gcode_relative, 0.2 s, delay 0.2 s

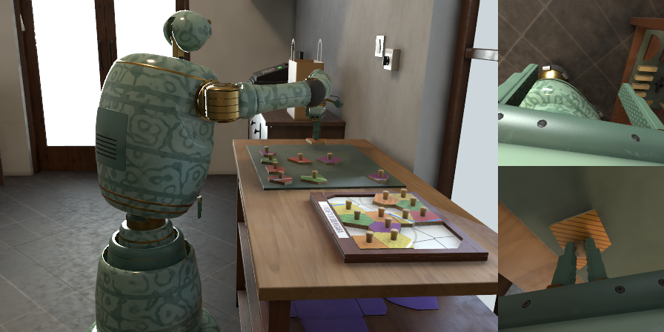R 675 -164 858, 1 0 -100, -89 -45 -1, 14. L 348 255 491, -1 0 -100, 65 -76 0, 110. Base. Camera -758 -1239 1243, 68 68 -28, 71 -70 2

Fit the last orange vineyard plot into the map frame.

T1 G91 G1 X-21.4 Y-37.8 Z7.9 A0.1 B-0.5 C1.1 S0.3
